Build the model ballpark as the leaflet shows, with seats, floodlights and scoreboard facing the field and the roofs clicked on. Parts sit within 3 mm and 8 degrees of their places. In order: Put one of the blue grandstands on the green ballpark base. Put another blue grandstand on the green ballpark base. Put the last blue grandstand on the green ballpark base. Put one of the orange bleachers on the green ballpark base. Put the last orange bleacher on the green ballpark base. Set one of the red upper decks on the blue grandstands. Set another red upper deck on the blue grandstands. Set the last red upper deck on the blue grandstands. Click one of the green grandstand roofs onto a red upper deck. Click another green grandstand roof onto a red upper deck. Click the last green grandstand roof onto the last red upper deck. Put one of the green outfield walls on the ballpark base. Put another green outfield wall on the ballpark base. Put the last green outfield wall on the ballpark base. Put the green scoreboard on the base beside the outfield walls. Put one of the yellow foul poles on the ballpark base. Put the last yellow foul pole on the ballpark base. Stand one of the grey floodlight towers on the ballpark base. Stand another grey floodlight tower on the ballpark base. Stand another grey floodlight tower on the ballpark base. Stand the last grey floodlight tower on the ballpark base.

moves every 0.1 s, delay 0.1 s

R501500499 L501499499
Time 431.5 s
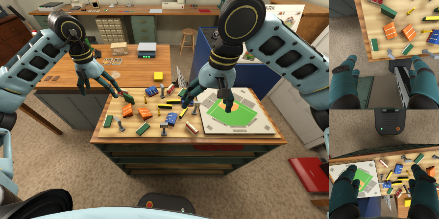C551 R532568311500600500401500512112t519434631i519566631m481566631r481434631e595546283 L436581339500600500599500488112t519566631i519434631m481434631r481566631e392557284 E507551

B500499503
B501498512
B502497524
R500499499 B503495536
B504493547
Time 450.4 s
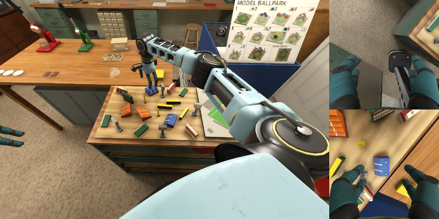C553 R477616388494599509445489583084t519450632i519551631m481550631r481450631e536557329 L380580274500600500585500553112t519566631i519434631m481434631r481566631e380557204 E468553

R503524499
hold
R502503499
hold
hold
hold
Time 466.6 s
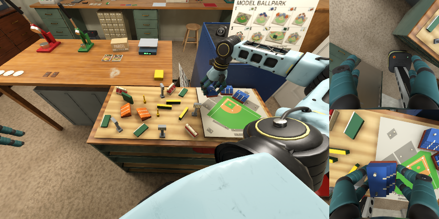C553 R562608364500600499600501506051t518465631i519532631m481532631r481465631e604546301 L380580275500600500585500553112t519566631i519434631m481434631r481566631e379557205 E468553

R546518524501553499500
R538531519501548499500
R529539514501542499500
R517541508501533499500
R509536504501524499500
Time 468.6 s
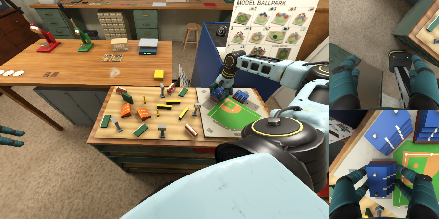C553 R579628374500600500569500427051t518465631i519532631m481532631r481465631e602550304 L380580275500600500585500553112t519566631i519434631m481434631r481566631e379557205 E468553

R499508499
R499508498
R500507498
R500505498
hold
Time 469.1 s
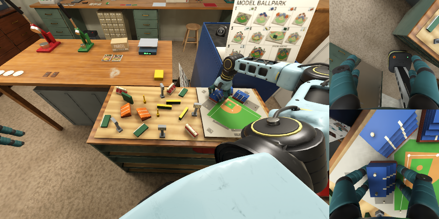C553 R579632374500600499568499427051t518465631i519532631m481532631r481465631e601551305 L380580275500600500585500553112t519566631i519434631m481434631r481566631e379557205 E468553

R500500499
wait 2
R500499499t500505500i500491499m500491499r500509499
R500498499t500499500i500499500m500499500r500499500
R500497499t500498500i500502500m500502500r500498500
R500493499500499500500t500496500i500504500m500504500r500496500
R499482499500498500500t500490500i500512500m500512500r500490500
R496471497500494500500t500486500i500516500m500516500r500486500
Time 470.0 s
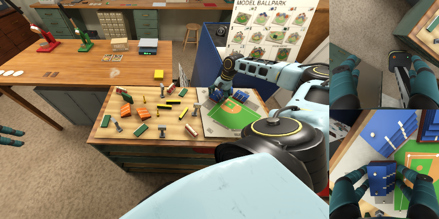C553 R579631374500600499569499427057t518462631i519535631m481535631r481462631e602551305 L380580275500600500585500553112t519566631i519434631m481434631r481566631e379557205 E468553

R482466494500482500500t500491500i500512500m500512500r500490500
R466467490500468500500r500495500
R454474487500456500500
R448481485500449500500
R448487485500446500500
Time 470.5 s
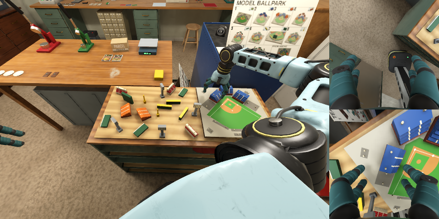C553 R568619371501600500591499458081t518451631i519548631m481548631r481451631e602549304 L380580275500600500585500553112t519566631i519434631m481434631r481566631e379557205 E468553

R450491485500444501500
R452494486499443501500
R454494486499442500500
R455495487500442500500
R457496487500442500500
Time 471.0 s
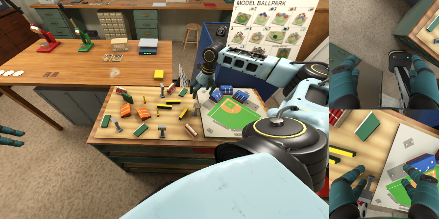C553 R546615365501600500589499545081t518451631i519548631m481548631r481451631e598553309 L380580275500600500585500553112t519566631i519434631m481434631r481566631e379557205 E468553

R457497488500442501500
R458497488499442501500
R459498488499441501500e480511516
R459498488500441500500e480510515
R459498488500441500500e477509516
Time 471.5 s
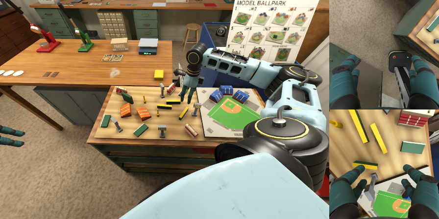C553 R530614361501600500534500594081t518451631i519548631m481548631r481451631e592558314 L380580275500600500585500553112t519566631i519434631m481434631r481566631e380557205 E468553

R459498488500441500500
R460498488500441500500
R459499488500442501500
R458499487499442501500
R457499487500442500500
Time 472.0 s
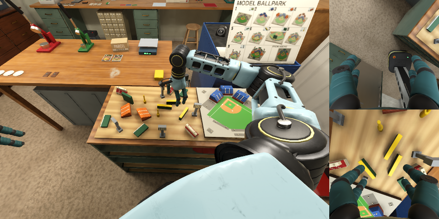C553 R513614356500600500452500587081t518451631i519548631m481548631r481451631e582562320 L380580274500600500585500553112t519566631i519434631m481434631r481566631e380557205 E468553

R456499487500441500500
R455499487500442500500
R453500487500442501500
R451500486500443501500e459503511
R448501485500444501500e455501510
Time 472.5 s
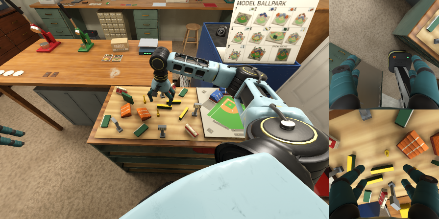C553 R494614351500600500402500522081t518451631i519548631m481548631r481451631e568566326 L380580274500600500585500553112t519566631i519434631m481434631r481566631e380557205 E468553

R446503484500446500500e451500508
R449510485500453500500
R456518487501461500500
R471527491501475501500
R486530495
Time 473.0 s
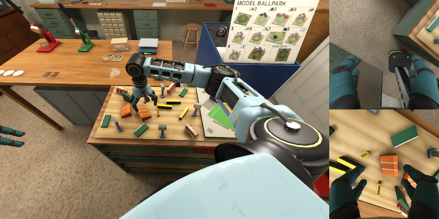C553 R473619345501600500412501452081t518451631i519548631m481548631r481451631e547568328 L380581274500600500585500553112t519566631i519434631m481434631r481566631e380557205 E468553

R497523498
R501513499
hold
hold
hold
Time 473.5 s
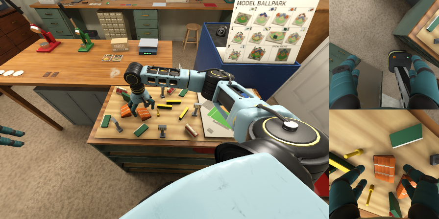C553 R471625345500600500414500449081t518451631i519548631m481548631r481451631e546570328 L380580274500600500585500553112t519566631i519434631m481434631r481566631e380557205 E468553

hold
hold
hold
R502500500
hold
hold
R502499499
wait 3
R501509499t500505500i500496500m500496500r500504500
R501518499
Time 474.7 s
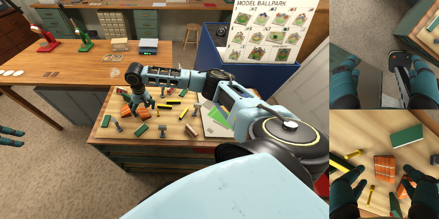C553 R472625345500600500414500449081t518451631i519548631m481548631r481451631e547570328 L380580274500600500585500553112t519566631i519434631m481434631r481566631e380557205 E468553

R501525499t500505500i500496500m500496500r500504500
R501524500500500500500t500505500i500496500m500496500r500504500
R502520500t500505500i500495500m500496500r500505500
R501515499t500505500m500496500
R501509499t500505500i500495500m500496500r500505500
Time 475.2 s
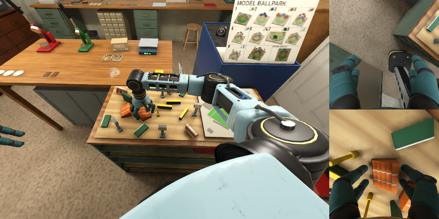C553 R472634345500600500414500449068t518459631i519543631m481543631r481457631e546573326 L380580274500600500585500553112t519566631i519434631m481434631r481566631e380557205 E468553

Rt500505500i500495500m500496500r500505500
Rt500505500i500495500m500495500r500505500
Rt500505500i500495500m500495500r500505500
Rt500505500i500495500m500495500r500505500
Rt500502500i500495500m500495500r500505500
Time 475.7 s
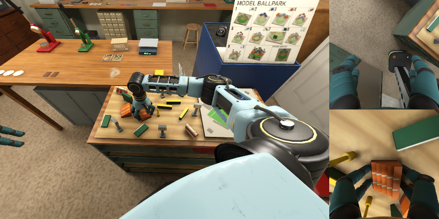C553 R472636345500600500414500449054t518467631i519537631m481537631r481464631e546574326 L380580274500600500585500553112t519566631i519434631m481434631r481566631e380557205 E468553

Rt500499500i500500499m500495500r500505500
Rt500499500m500500499r500505500
Rt500504499i500495499m500496499r500504499
Rt500509499i500488499m500489498r500511498
Rt500513498i500481497m500482497r500518496
Rm500482497
R501492499
R501478499
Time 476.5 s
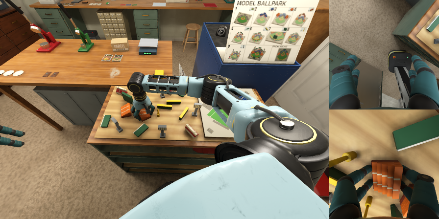C553 R472636345500600500414500449051t518468631i519535631m481535631r481468631e546574326 L380580274500600500585500553112t519566631i519434631m481434631r481566631e380557205 E468553

R503460500500502500500
R506443500500506500500
R517437502500511500500e514476508
R534439505500516500500e529476506
R552452508499520500500e545480501
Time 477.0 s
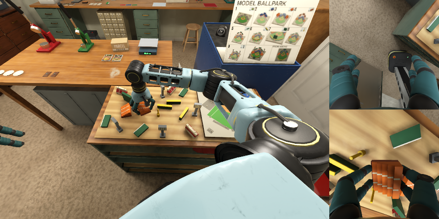C553 R474620345500600501411500454051t518468631i519535631m481535631r481468631e549569328 L380580274500600500585500553112t519566631i519434631m481434631r481566631e380557205 E468553

R567469511499523500500e555485495
R575484512499526499500e563487488
R579493512499528499500
R580498512499530499500
R580499512499531499500
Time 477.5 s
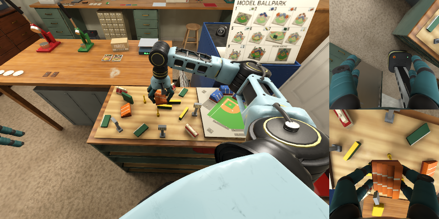C553 R499608349499600501401499485051t518468631i519535631m481535631r481468631e572562325 L380580274500600500585500553112t519566631i519434631m481434631r481566631e380557205 E468553

R581499512499532499500
R580499512500532499500
R580499511500531499500
R579499511500530499500
R578503511500529499500
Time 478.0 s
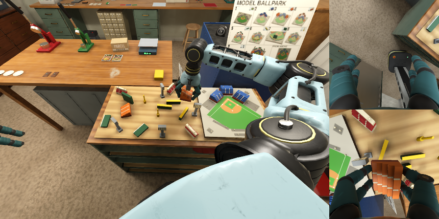C553 R531608355499600500404499529051t518468631i519535631m481535631r481468631e595553312 L380580274500600500585500553112t519566631i519434631m481434631r481566631e379557205 E468553

R576511511500527499500
R567524510500524499500
R552537507500520500500
R535543504500516500500
R520542502501512499500
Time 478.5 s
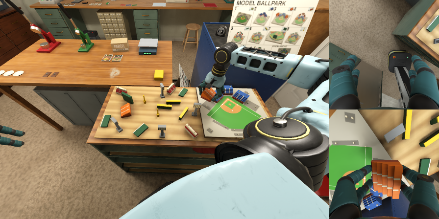C553 R562617360499600499423500564051t518468631i519535631m481535631r481468631e606545299 L380580275500600500585500553112t519566631i519434631m481434631r481566631e379557205 E468553

R509532500501507499500
R503518499
hold
hold
hold
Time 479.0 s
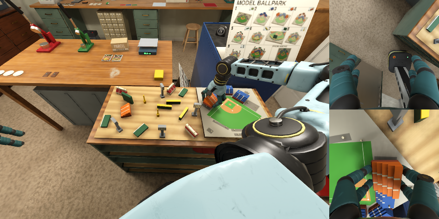C553 R566627360500600500429500570051t518468631i519535631m481535631r481468631e605546300 L380580275500600500585500553112t519566631i519434631m481434631r481566631e379557205 E468553

hold
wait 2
R499499499
R498499499
hold
hold
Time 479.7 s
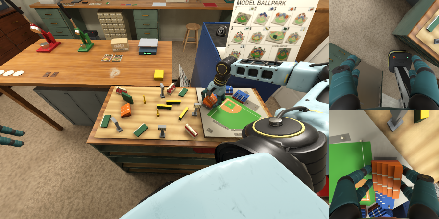C553 R565627360500600500429500570051t518468631i519535631m481535631r481468631e605546300 L380580275500600500585500553112t519566631i519434631m481434631r481566631e379557205 E468553

hold
hold
R500504498500502500500
R500508498
R500510498500502500500
R500508499
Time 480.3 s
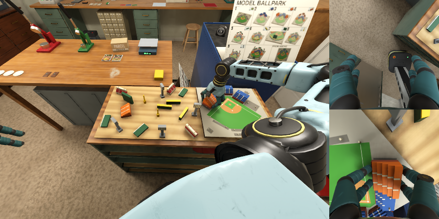C553 R565629360500600500430500571051t518468631i519535631m481535631r481468631e605546300 L380580275500600500585500553112t519566631i519434631m481434631r481566631e379557205 E468553

R500508499
R500507499
R500505499
hold
hold
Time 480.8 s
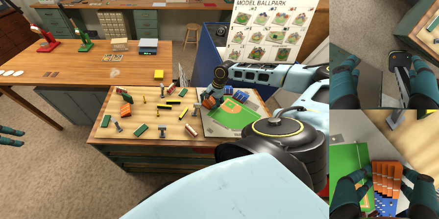C553 R565632360500600500431500572051t518468631i519535631m481535631r481468631e604547301 L380580275500600500585500553112t519566631i519434631m481434631r481566631e379557205 E468553

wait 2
R500499498t500505499i500491499m500491499r500508499
R500498498t500501500i500501500m500501500r500501500
R500497499t500498500i500502500m500502500r500498500
R500493499t500496500i500504500m500504500r500496500
R499482499500499500500t500488500i500510500m500510500r500489500
R497469499500498500500t500483500i500515500m500515500r500484500
R489454498500495500500t500488500i500509500m500510500r500488500
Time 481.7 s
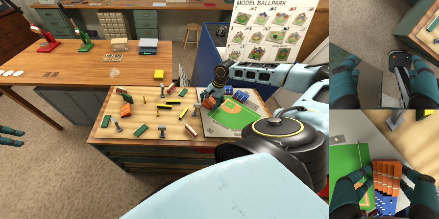C553 R565630360500600500430500572060t518463631i519540631m481539631r481463631e605547301 L380580275500600500585500553112t519566631i519434631m481434631r481566631e379557205 E468553

R477445497500491500500m500505500
R460447495500488500500
R444457494499486500500
R432472493499484500500
R425485492500482500500e468526538
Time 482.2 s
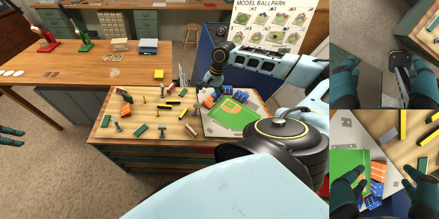C553 R554610359500600500422500563081t518451631i519549631m481549631r481452631e604546302 L380580275500600500585500553112t519566631i519434631m481434631r481566631e379557205 E468553

R421493492500481500500e460526540
R420497491500480500500
R420499491500480501500
R421500491500479501500
R421501491501479501500
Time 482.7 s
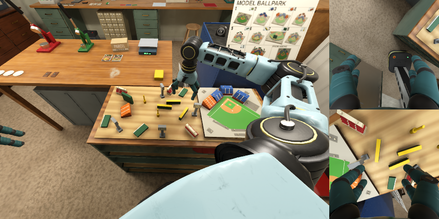C553 R522607356501600499408501540081t518451631i519549631m481549631r481452631e587557318 L380580275500600500585500553112t519566631i519434631m481434631r481566631e380557205 E468553

R421502491501479501500
R421504490501479501500
R421505490500480501500
R422507491501480501500e428503510
R422510491501481501500
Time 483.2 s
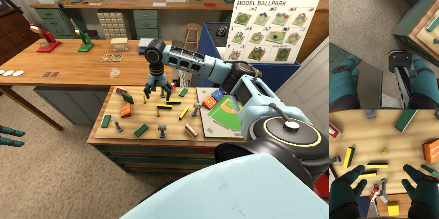C553 R489608353501600499401501511081t518451631i519549631m481549631r481452631e560564328 L380580274500600500585500553112t519566631i519434631m481434631r481566631e380557205 E468553

R423513491501482501500
R425517492501484501500
R431523492501486501500
R441529493501488501500
R457532495501491502500
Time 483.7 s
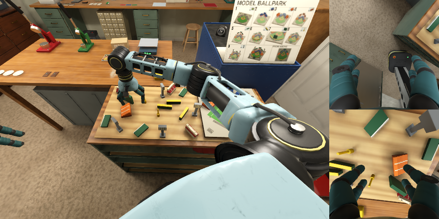C553 R455615350501600499401501484081t518451631i519549631m481549631r481452631e524564325 L380580274500600500585500553112t519566631i519434631m481434631r481566631e380557205 E468553

R474532497502493502500
R488523499
hold
hold
hold
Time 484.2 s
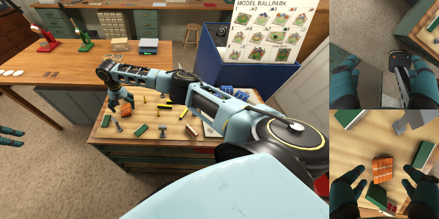C553 R445625349501600500403501476081t518451631i519549631m481549631r481452631e517566321 L380580274500600500585500553112t519566631i519434631m481434631r481566631e380557205 E468553

hold
hold
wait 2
R503500500
hold
hold
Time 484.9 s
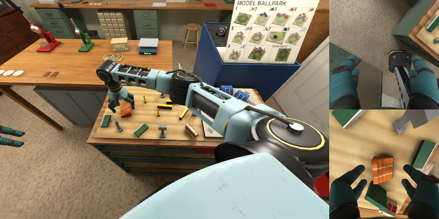C553 R445625349500600500403500476081t518451631i519549631m481549631r481452631e517567321 L380580274500600500585500553112t519566631i519434631m481434631r481566631e380557205 E468553

hold
R502509499t500505500i500495500m500495500r500505500
R503518499
R502525499t500505500i500495500m500495500r500505500
R502525500t500505500i500495500m500495500r500505500
R501520500t500505500i500495500m500495500r500505500
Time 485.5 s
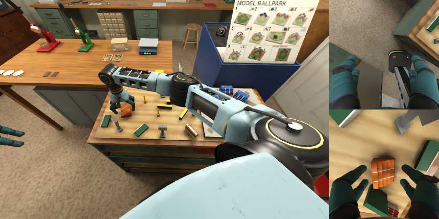C553 R446630349500600500403500476072t518456631i519545631m481545631r481456631e517569320 L380580274500600500585500553112t519566631i519434631m481434631r481566631e380557205 E468553

R502515500500500500500t500505500i500495500m500495500r500505500
R502508499t500505500i500495500m500495500r500505500
Rt500505500i500495500m500495500r500505500
Rt500505500i500495500m500495500r500505500
Rt500505500i500495500m500495500r500505500
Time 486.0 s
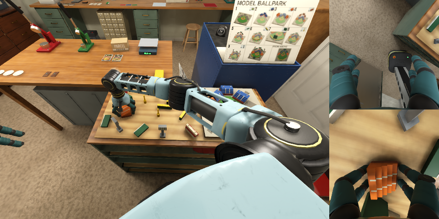C553 R446636349500600500403500476059t518463631i519538631m481539631r481462631e516571319 L380580274500600500585500553112t519566631i519434631m481434631r481566631e380557205 E468553

Rt500505500i500495500m500495500r500505500
Rt500499500i500499500m500495500r500505500
Rt500501500m500499500r500501500
Rt500505499i500492499m500492499r500507499
Rt500510498i500485498m500486498r500513498
Rt500512498i500481497m500482497r500518497
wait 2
R503485500
R507470500500499500500
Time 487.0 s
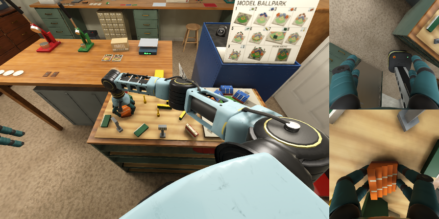C553 R446636349500600500403500476051t518468631i519535631m481535631r481468631e516571319 L380580274500600500585500553112t519566631i519434631m481434631r481566631e380557205 E468553

R520454501500498500500e526484518
R535447501500497500500e541482523
R553449502500496500500
R565454503499495500500
R574463503499495499500
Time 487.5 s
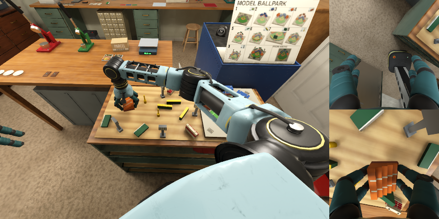C553 R455620350500600501404500473051t518468631i519535631m481535631r481468631e529566326 L380580274500600500585500553112t519566631i519434631m481434631r481566631e380557205 E468553

R578469503499494499500
R581476503499494499500
R582480503499493499500
R583483503499493499500
R584486503499493499500
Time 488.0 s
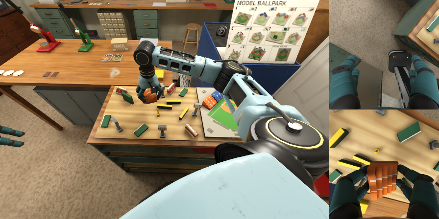C553 R489607351499600501406499465051t518468631i519535631m481535631r481468631e566562327 L380580274500600500585500553112t519566631i519434631m481434631r481566631e380557205 E468553

R584488503499493498500
R584490503499492498500
R584491503499492499500
R584493503499492499500
R584493503499493499500
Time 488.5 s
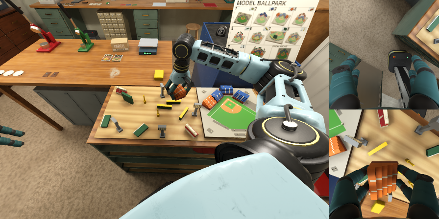C553 R520603353499600501410499456051t518468631i519535631m481535631r481468631e588556318 L380580274500600500585500553112t519566631i519434631m481434631r481566631e380557205 E468553

R584494503499492499500
R583495503500492499500
R583496502500492499500e530477455
R583497502500493499500e524479456
R583498502500493499500e518483461
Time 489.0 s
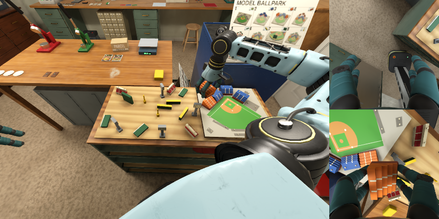C553 R554601355499600500416499446051t518468631i519535631m481535631r481468631e606544298 L380580275500600500585500553112t519566631i519434631m481434631r481566631e379557205 E468553

R583499503500493499500
R583499503500493499500
R583499503500494499500
R582500502500494499500
R582504502501495499500
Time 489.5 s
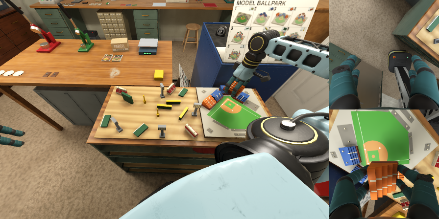C553 R588601356499600499422499437051t518468631i519535631m481535631r481468631e612538284 L380580275500600500585500553112t519566631i519434631m481434631r481566631e379557205 E468553

R581509503501495499500
R577520503501495499500
R569531502
R549545501500497498500
R528553500
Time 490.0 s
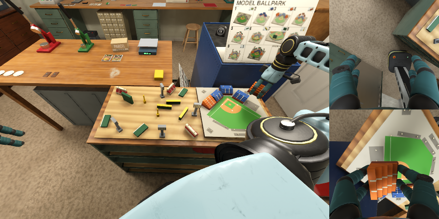C553 R621607358498600499427498432051t518468631i519535631m481535631r481468631e612538283 L380580275500600500585500553112t519566631i519434631m481434631r481566631e379557205 E468553

R511551499
R503543499
R500527499
R499513499
hold
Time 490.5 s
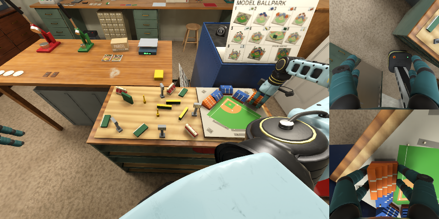C553 R628626358500600499428499431051t518468631i519535631m481535631r481468631e610543289 L380580275500600500585500553112t519566631i519434631m481434631r481566631e379557205 E468553

hold
hold
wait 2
R499499499
R497499498
hold
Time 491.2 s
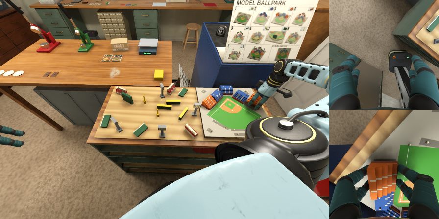C553 R628627358500600499428500431051t518468631i519535631m481535631r481468631e610543289 L380580275500600500585500553112t519566631i519434631m481434631r481566631e379557205 E468553

hold
hold
R500503499501500501500
R500507500501501501500
R500509500500501501500
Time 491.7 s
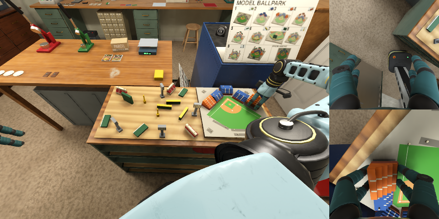C553 R627628358500600500428500431051t518468631i519535631m481535631r481468631e610543289 L380580275500600500585500553112t519566631i519434631m481434631r481566631e379557205 E468553

R500508499
R500508499
R500507498
hold
R500502499
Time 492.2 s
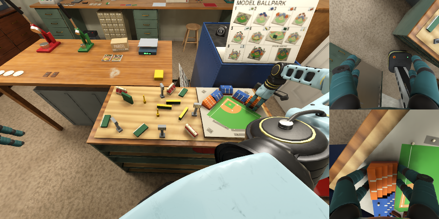C553 R627632358499600499427499432051t518468631i519535631m481535631r481468631e610544291 L380580275500600500585500553112t519566631i519434631m481434631r481566631e379557205 E468553

hold
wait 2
R500499499t500505500i500491499m500491499r500508499
R500498499t500499500i500499500m500499500r500499500
R500497499t500498500i500502500m500502500r500498500
R500494499t500496500i500504500m500504500r500496500
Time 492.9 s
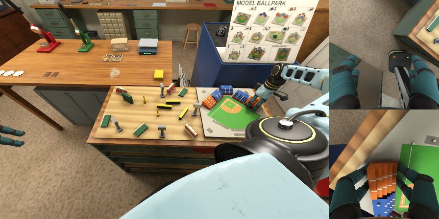C553 R627632358499600500427499432053t518466631i519535631m481535631r481466631e610544291 L380580275500600500585500553112t519566631i519434631m481434631r481566631e379557205 E468553

R499482499t500491500i500509500m500509500r500491500
R497469499500501500500t500491500i500509500m500509500r500491500
R488456501500505501500t500494500i500505500m500505500r500493500
R476449505500510501500r500497500e504492489
R458454511499515501500e501496496
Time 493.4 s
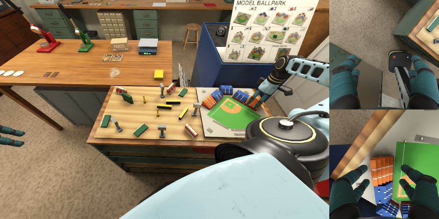C553 R625621359499600500425499434071t518457631i519544631m481544631r481457631e611542288 L380580275500600500585500553112t519566631i519434631m481434631r481566631e379557205 E468553

R442465516499518501500e498502506
R432479519499521502500
R427489520499523502500
R425495520499525503500
R425498520499526503500
